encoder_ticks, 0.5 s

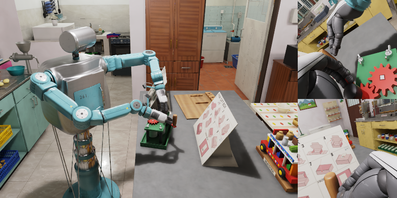R joints 66 -4 -73 68 16 -44 115, 586 193 195, 17 80 -57, 98 -21 0, 0, tips 14 38 125, 18 50 125, 6 44 72. L joints 100 69 -106 116 73 -46 25, 470 267 182, -1 0 -100, -87 49 1, 35, tips 15 -22 125, 24 -72 125, 6 -72 125. Torso joints 383. Base. Camera 1219 -805 854, -57 72 -41, 79 62 -1
2794,2008,1215,2824,2225,1552,3355,0,14,38,125,18,50,125,6,44,72,3189,2831,842,3368,2874,1530,2336,35,15,-22,125,24,-72,125,6,-72,125,383,0,0,2048

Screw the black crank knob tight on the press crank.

2794,2007,1215,2824,2223,1551,3355,0,15,42,124,17,51,125,6,44,72,3092,2730,954,3455,2587,1137,3042,11,16,-37,122,23,-64,124,6,-64,123,383,0,0,2048
